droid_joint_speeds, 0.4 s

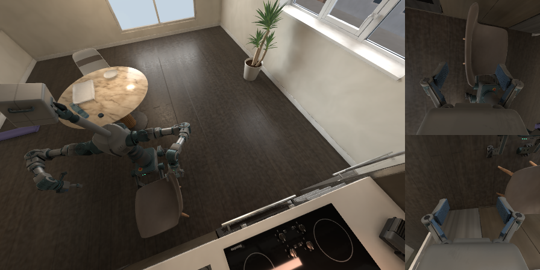R joints 83 98 -59 138 101 -96 41, 310 -388 839, -2 1 -100, 0 100 1, 96. L joints 76 89 -36 115 -82 86 37, 465 429 950, 43 -16 -89, 11 -97 23, 96. Torso joints 177. Base. Camera 748 604 1948, -50 9 -86, 24 97 -4

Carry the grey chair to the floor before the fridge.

[-0.12, 0.15, 0.30, 0.09, 0.09, 0.08, -0.03, 0.00, 0.44, 0.11, -0.25, 0.08, 0.09, -0.01, 0.01, 0.00, -0.095, 0.000, 0.000, 0.000]
